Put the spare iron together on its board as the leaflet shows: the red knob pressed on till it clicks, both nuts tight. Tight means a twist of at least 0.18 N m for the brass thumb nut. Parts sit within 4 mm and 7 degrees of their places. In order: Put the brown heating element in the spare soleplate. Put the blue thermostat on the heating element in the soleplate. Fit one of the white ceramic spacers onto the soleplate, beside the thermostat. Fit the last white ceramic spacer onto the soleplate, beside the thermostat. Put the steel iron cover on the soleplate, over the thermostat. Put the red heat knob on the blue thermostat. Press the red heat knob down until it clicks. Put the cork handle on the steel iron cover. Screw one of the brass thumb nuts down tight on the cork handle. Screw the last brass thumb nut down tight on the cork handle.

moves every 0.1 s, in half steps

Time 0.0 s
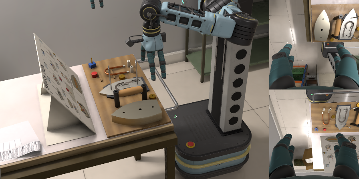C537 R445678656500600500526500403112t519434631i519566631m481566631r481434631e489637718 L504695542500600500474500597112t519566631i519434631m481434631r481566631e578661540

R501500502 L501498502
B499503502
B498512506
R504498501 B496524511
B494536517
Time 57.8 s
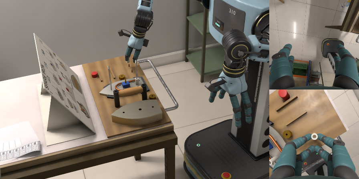C537 R480746640472596508528500596010t519488631i519514631m481507630r481496631e514675708 L559694479500600500456500590112t519566631i519434631m481434631r481566631e632660491

R457410399500560500500
R449410381500580500500
R447410368502596501500e426450327
R444412363501606502500e443454313
R444414361501610502500
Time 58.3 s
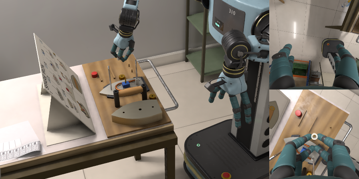C537 R471732620479595521569499572010t519488631i519514631m481507630r481496631e500666682 L559695479500600500456500590112t519566631i519434631m481434631r481566631e632661491

R446418363499606502500
R450424371499596502500
R454438384499580502500
R462454403499560502500
R471482430499538502500
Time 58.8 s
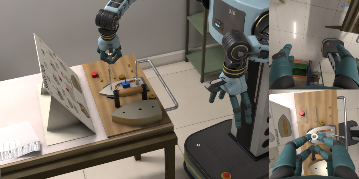C537 R461718596495595531598498519010t519488631i519514631m481507630r481496631e498663649 L559695479500600500456500590112t519566631i519434631m481434631r481566631e632661491

R481504456
R489514478
hold
hold
hold
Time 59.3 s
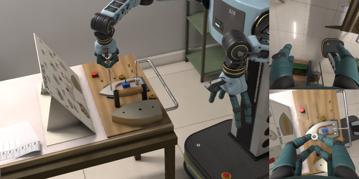C537 R459719590497595531599499511010t519488631i519514631m481507630r481496631e500665639 L559695479500600500456500590112t519566631i519434631m481434631r481566631e632661491

R501500502499500502500
hold
R501500504
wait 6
R501500504
hold
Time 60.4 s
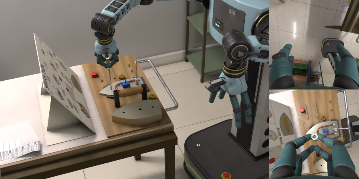C537 R459719591497595531599500511010t519488631i519514631m481507630r481496631e500665640 L559695479500600500456500590112t519566631i519434631m481434631r481566631e632661491

hold
R501506504499500498500
R503514505
R503522503497500497500
R503530503
R501546502
